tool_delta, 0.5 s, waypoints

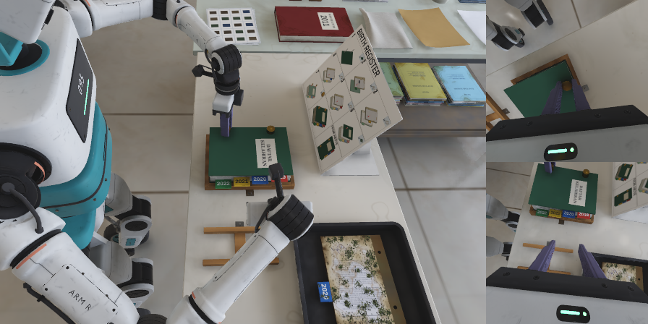R 97 732 378, -2 87 50, 100 0 4, 60. L -16 787 686, 0 100 0, 23 0 97, 25. Base. Camera 1656, 4 81 58, 100 -5 0

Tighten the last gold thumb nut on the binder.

R500500500 L501500501500500544515 B500500500
